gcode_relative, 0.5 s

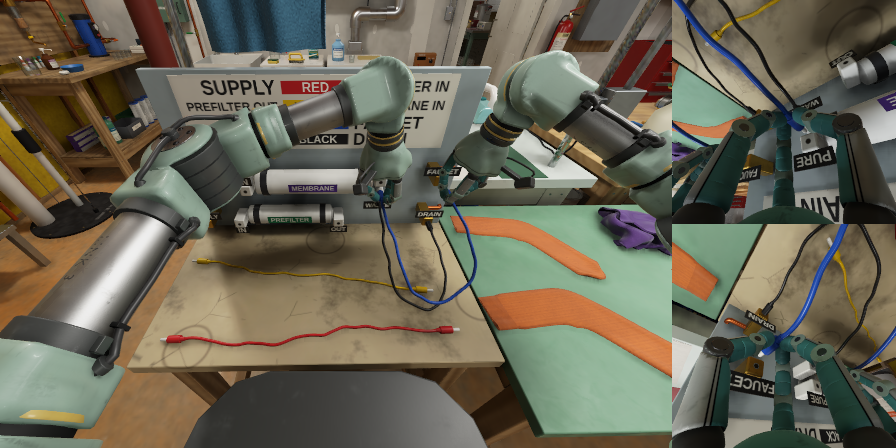R 574 -249 201, 19 20 -96, -20 97 17, 4, tips 0 -21 145, 4 1 146, -6 1 147. L 571 -111 201, 25 -16 -95, 11 98 -14, 4, tips 0 20 145, 5 -2 145, -5 -3 147. Base. Head 0 41. Camera 111 -2 527, 75 0 -66, 0 -100 0

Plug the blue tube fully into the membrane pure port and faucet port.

T1 G91 G1 X-0.7 Y1.9 Z0.2 A0.0 B0.0 C0.0 S39.1
T2 G91 G1 X0.4 Y-0.2 Z-0.2 A0.0 B0.0 C0.0 S39.6
